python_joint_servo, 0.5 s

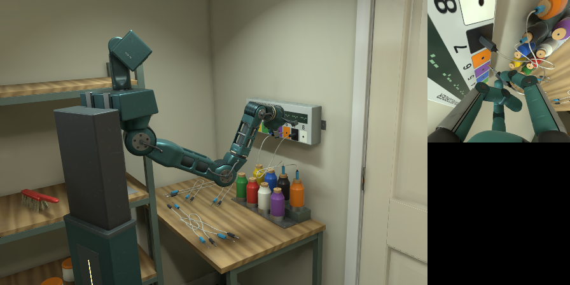R joints 35 54 101 25 -80 -156, 646 -236 398, 69 24 -68, -67 56 -48, 18, tips 0 29 106, 10 6 152, -10 6 152. Torso joints 636. Base. Camera -727 -948 755, 77 59 -25, 60 -80 -5
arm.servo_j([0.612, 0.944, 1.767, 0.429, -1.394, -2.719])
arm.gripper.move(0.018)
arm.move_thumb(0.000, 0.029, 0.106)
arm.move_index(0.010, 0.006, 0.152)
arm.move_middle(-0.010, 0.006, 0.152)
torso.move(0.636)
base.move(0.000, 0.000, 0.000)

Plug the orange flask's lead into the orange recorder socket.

arm.servo_j([0.598, 0.939, 1.739, 0.412, -1.356, -2.722])
arm.gripper.move(0.003)
arm.move_thumb(0.000, 0.029, 0.107)
arm.move_index(-0.007, -0.003, 0.142)
arm.move_middle(0.008, -0.005, 0.141)
